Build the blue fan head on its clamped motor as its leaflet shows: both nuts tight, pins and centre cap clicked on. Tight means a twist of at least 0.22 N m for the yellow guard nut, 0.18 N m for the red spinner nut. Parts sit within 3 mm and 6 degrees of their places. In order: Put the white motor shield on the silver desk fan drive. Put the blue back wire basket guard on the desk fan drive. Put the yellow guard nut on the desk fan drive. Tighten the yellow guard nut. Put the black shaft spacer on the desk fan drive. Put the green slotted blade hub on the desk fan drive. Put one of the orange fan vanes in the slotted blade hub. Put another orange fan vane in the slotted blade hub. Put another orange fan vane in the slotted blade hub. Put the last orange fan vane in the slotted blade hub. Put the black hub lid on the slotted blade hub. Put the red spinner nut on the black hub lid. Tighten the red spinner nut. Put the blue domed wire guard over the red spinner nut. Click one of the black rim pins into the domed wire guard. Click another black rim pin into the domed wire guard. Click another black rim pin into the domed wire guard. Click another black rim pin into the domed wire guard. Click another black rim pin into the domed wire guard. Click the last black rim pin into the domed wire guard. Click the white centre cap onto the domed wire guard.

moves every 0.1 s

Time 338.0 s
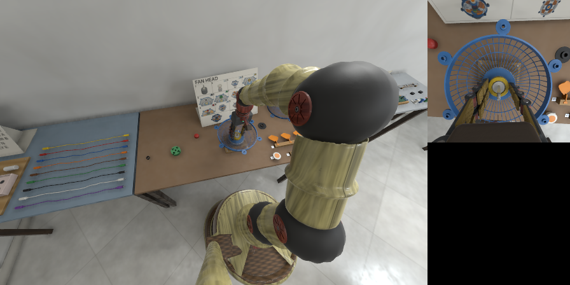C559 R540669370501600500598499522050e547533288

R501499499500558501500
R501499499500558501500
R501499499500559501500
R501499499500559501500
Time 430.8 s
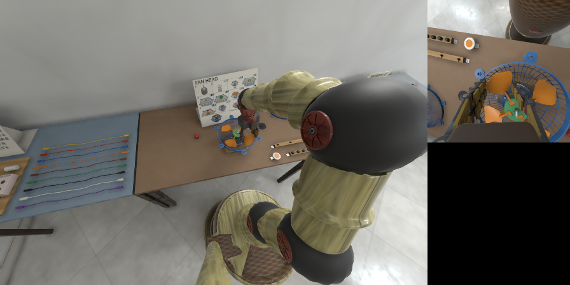C559 R554663362521598502412520457061e548532278

hold
hold
hold
hold
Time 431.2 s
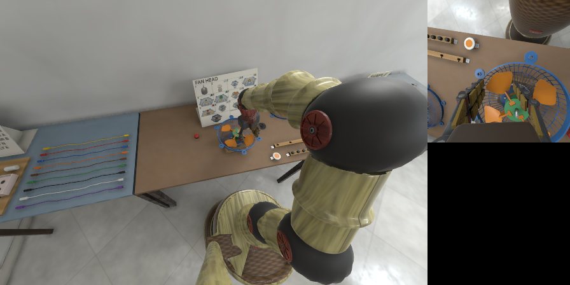C559 R554663362521598502412520456071e548532278

hold
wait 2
R500492499
R501484499
R503475502500498500500
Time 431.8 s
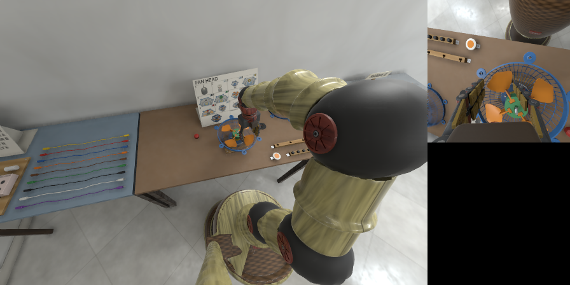C559 R554660362521598502412520456071e548532277

R507472507499495501471
R518475520497486502500
R529480534495475503500
R538489544493465504500
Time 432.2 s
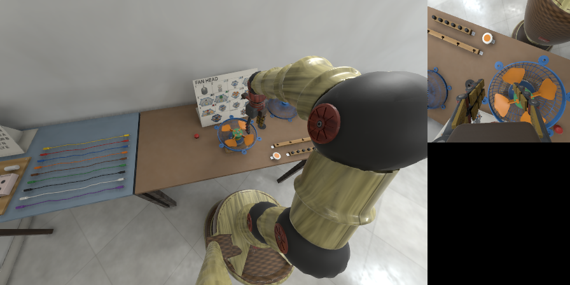C559 R562651373517598501425514435071e550531279

R541496547493458505500
R541505546494454505500
R539510544496452505500
R537521542497452505500
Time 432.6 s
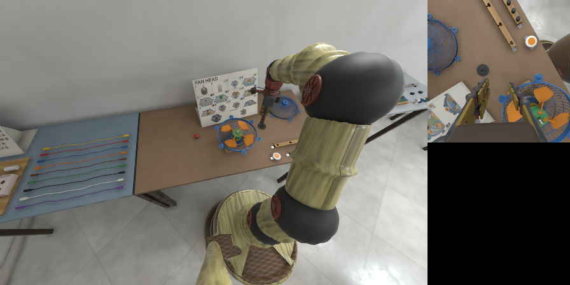C559 R577653390508600500477502403043e555535296

R535530541497452506500
R529543534498456505500
R522550527500461504500
R513547515501474503500
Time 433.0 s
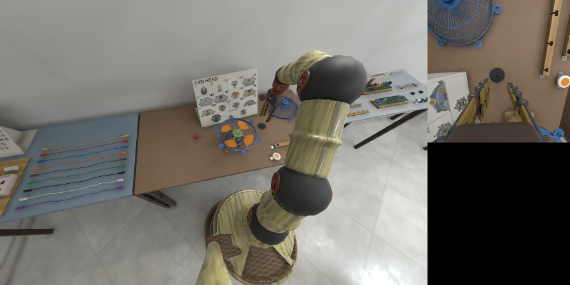C559 R588671403500600499534499406042e564546315

R506538507501487501500
R501526501
R499519499
R499511499
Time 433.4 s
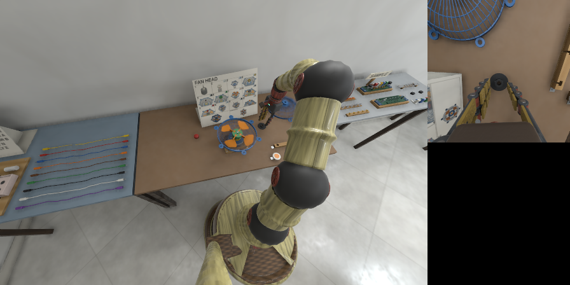C559 R589682405500600499540499408042e567552321

R499507499
R499502499
R499500499
hold
hold
